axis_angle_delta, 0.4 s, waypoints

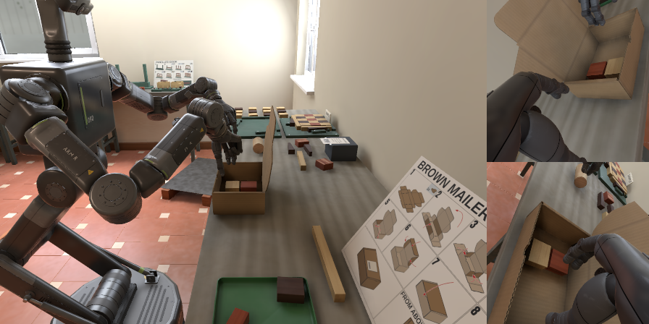R 487 -51 920, 14 -3 -99, 27 96 1, 69, tips 15 5 124, 24 89 125, 7 88 125, -10 40 66, -21 39 59. L 461 248 934, 13 -17 -98, -60 77 -21, 96, tips 15 12 123, 24 -105 125, 6 -106 125, -10 -40 66, -22 -39 60. Base. Camera 556 -932 1304, -2 92 -39, 100 1 -2

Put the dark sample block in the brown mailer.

right position: 3.0 -15.6 -0.2; rotation: 0.00 0.01 -1.00 28.4; gripper: 6.9; thumb: 0.0 -0.1 0.0; index: 0.0 0.0 0.0; middle: 0.0 0.0 0.0; ring: 0.0 0.0 0.0; little: 0.0 0.0 0.0
left position: 0.0 0.0 0.0; rotation: 0.96 -0.12 0.26 0.1; thumb: 0.0 -0.1 0.0; index: 0.0 -0.2 0.0; middle: 0.0 0.0 0.0; ring: 0.0 0.0 0.1; little: 0.0 0.0 0.0
base: 0.0 0.0 0.0
